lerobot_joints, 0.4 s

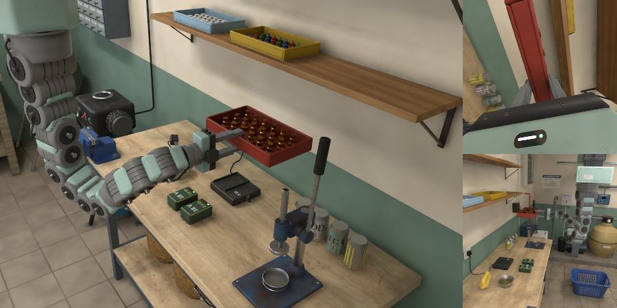R joints -20 0 -5 35 69 -28 47, 387 437 1334, 0 100 2, 0 -2 100, 39. Torso joints 505. Base. Camera 1263 -254 1906, -69 53 -49, 59 81 3
{"j1.pos": -20.0, "j2.pos": -0.3, "j3.pos": -5.3, "j4.pos": 34.7, "j5.pos": 69.1, "j6.pos": -27.9, "j7.pos": 47.0, "grip.pos": 36, "t1.pos": 505.4, "forward.pos": 0.0, "left.pos": 0.0, "turn_left.pos": 0.0}

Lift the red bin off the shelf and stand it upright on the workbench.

{"j1.pos": -14.6, "j2.pos": -4.7, "j3.pos": -4.3, "j4.pos": 32.8, "j5.pos": 78.9, "j6.pos": -27.3, "j7.pos": 26.4, "grip.pos": 1, "t1.pos": 506.6, "forward.pos": 0.0, "left.pos": 0.0, "turn_left.pos": 0.0}
